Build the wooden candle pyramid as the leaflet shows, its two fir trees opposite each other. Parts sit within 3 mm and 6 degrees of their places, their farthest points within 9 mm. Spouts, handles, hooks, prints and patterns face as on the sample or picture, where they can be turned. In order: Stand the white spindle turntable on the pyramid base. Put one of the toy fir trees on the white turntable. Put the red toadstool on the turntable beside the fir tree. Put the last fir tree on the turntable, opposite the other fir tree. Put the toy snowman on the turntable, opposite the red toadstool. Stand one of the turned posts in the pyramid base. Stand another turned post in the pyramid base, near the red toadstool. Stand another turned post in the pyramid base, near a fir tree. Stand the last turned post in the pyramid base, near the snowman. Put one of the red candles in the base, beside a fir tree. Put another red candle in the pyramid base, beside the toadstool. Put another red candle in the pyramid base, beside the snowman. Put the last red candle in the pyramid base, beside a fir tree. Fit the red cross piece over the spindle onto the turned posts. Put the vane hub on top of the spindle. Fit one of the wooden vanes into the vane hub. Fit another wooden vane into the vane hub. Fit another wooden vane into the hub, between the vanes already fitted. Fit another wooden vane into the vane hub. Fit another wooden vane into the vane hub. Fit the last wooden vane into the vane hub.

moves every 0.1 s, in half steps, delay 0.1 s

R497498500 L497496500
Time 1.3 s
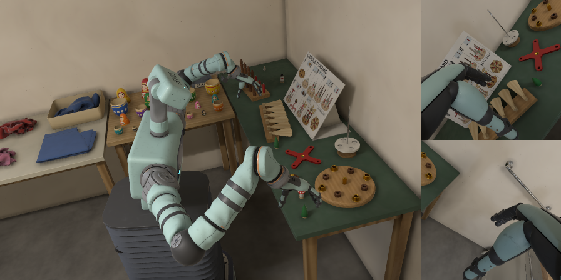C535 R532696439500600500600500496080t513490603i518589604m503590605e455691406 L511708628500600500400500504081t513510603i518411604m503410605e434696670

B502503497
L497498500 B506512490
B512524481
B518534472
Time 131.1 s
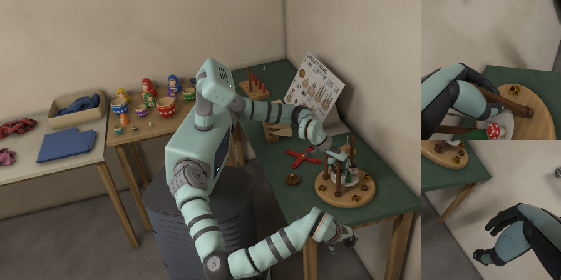C535 R560738430500600501591500542035t512515604i518563606m504563605e472717409 L581738514503600501406502533011t513473604i518448605m503450605e561721591

L500524503
L501526502
L501526502
L503524503
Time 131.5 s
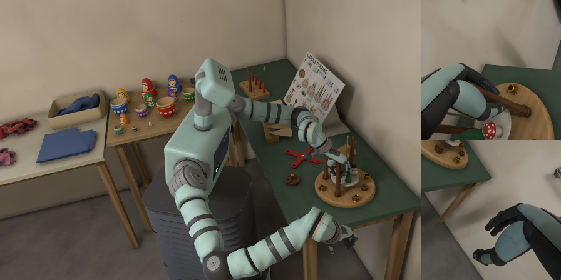C535 R560738430500600501591500542035t512515604i518563606m504563605e472717409 L581741513503600500406503533011t512473604i518449604m503450605e561724591

Li499506498m501504498
hold
hold
L501508502
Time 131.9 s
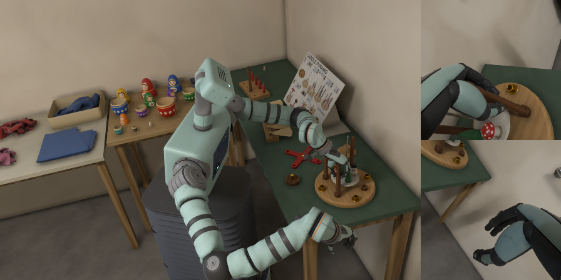C535 R560738430500600501591500542035t512515604i518563606m504563605e472717409 L581741513503600500406503533011t512474604i518449604m504451605e561724592

L498498501t501491497i500504499m500503499
L498498501t500497499i500502500m500501500
Lt500501500i500499500m500499500
Lt500501500
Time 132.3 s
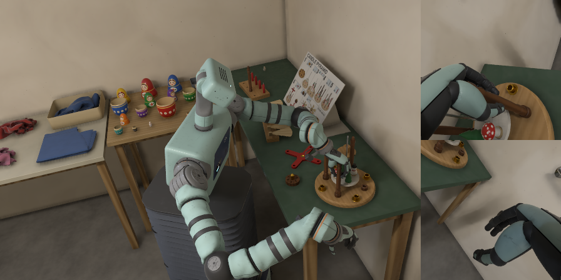C535 R561739430500600501591500542035t512515604i518563606m504563605e472717409 L582741513502600501406502533013t512475604i518449605m504450605e561723591

Lt500501500i500498500m500498500
Lt500502500i500497500m500497500
Lt500505500i500494500m500492500
Lt500508500i500492501m500490500
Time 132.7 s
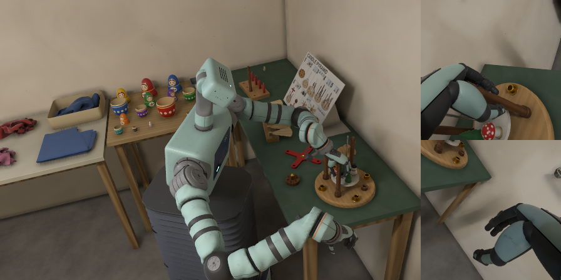C535 R560738430500600501591500542035t512515604i518563606m504563605e472717408 L582741513502600501406502533018t512477604i518446605m504447605e561723591

Lt501506500
hold
Li500498500
hold
